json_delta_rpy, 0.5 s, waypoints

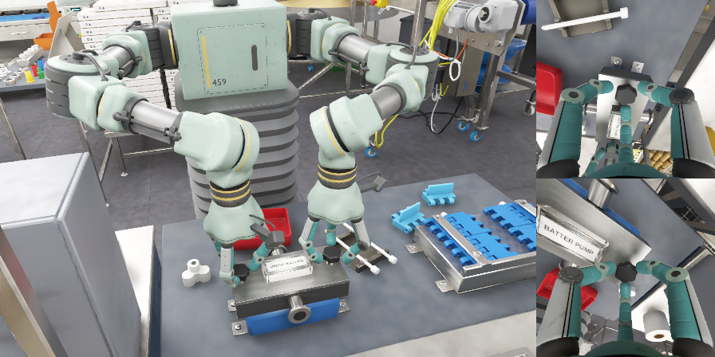R 580 -82 121, -1 0 -100, 7 -100 0, 33, tips 0 -24 145, 21 13 146, -22 12 147. L 581 86 122, 0 0 -100, 75 67 0, 40, tips 0 28 146, 25 -14 147, -25 -14 147. Base. Camera 1060 -120 590, -84 17 -52, 22 97 -4

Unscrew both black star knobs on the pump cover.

{"right": {"position": {"x": -0.7, "y": 0.1, "z": 0.2}, "rotation": {"roll": -0.3, "pitch": -0.3, "yaw": -73.0}, "grip": 0.26, "thumb": {"thumb_x": 0.0, "thumb_y": -1.0, "thumb_z": 0.0}, "index": {"index_x": 2.0, "index_y": 1.0, "index_z": 0.0}, "middle": {"middle_x": -2.0, "middle_y": 1.0, "middle_z": 0.0}}, "left": {"position": {"x": -0.1, "y": 0.2, "z": 0.6}, "rotation": {"roll": -0.1, "pitch": 0.1, "yaw": -73.0}, "grip": 0.29, "thumb": {"thumb_x": 0.0, "thumb_y": -0.4, "thumb_z": 0.0}, "index": {"index_x": -0.1, "index_y": 0.1, "index_z": 0.0}, "middle": {"middle_x": 0.4, "middle_y": 0.3, "middle_z": 0.0}}}
